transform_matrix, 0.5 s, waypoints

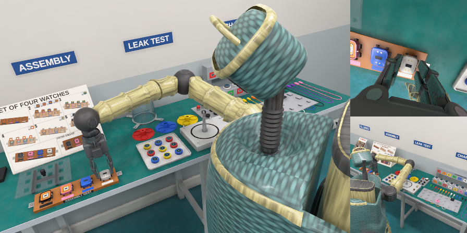R 649 90 830, 0 -1 -100, -50 -87 1, 41. Base. Camera -85 486 1459, 56 -67 -49, -80 -59 -11
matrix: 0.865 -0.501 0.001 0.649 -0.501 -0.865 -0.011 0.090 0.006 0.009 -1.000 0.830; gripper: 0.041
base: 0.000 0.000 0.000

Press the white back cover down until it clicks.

matrix: 0.866 -0.500 0.000 0.650 -0.500 -0.866 -0.010 0.090 0.005 0.009 -1.000 0.827; gripper: 0.016
